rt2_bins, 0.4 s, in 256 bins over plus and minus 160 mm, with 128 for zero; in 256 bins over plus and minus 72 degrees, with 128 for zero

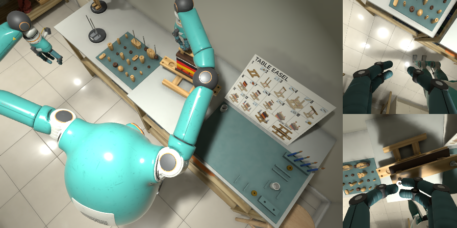R 617 -98 286, 0 -1 -100, -50 -87 0, 3, tips 0 -12 129, 12 11 131, -12 6 129. L 341 441 302, 0 0 -100, 0 -100 0, 30, tips 0 25 146, 12 -23 147, -12 -23 147. Base. Camera -25 -278 1102, 33 13 -93, 32 -95 -2

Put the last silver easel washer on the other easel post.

0 128 128 127 128 128 128 254 128 128 128 128 128 128 128 128 128 128 128 128 128 128 128 194 128 128 128 128 128 128 128 128 128 128 128 128
